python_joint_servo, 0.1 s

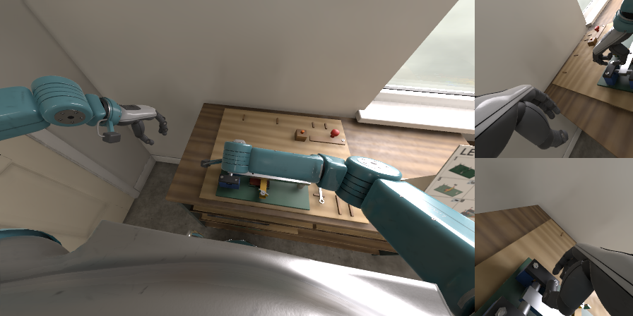R joints 62 4 -88 96 19 -93 89, 433 64 78, 0 0 -100, 100 1 0, 5, tips 17 32 107, 18 61 108, 7 43 74. L joints 100 88 -105 131 63 -48 33, 411 320 199, 0 0 -100, -94 34 0, 33, tips 15 -23 124, 23 -70 126, 7 -71 126. Torso joints 326. Base. Camera 130 12 587, 53 9 -84, 17 -99 0
right.servo_j([1.083, 0.067, -1.540, 1.683, 0.329, -1.616, 1.547])
right.gripper.move(0.005)
right.move_thumb(0.017, 0.032, 0.107)
right.move_index(0.018, 0.061, 0.108)
right.move_middle(0.007, 0.043, 0.074)
left.servo_j([1.747, 1.530, -1.835, 2.291, 1.100, -0.844, 0.575])
left.gripper.move(0.033)
left.move_thumb(0.015, -0.023, 0.124)
left.move_index(0.023, -0.070, 0.126)
left.move_middle(0.007, -0.071, 0.126)
torso.move(0.326)
base.move(0.000, 0.000, 0.000)

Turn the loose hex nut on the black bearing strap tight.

right.servo_j([1.067, 0.106, -1.546, 1.754, 0.312, -1.645, 1.563])
right.gripper.move(0.004)
right.move_thumb(0.017, 0.033, 0.106)
right.move_middle(0.006, 0.043, 0.074)
left.servo_j([1.747, 1.530, -1.834, 2.293, 1.099, -0.846, 0.577])
left.move_thumb(0.015, -0.022, 0.124)
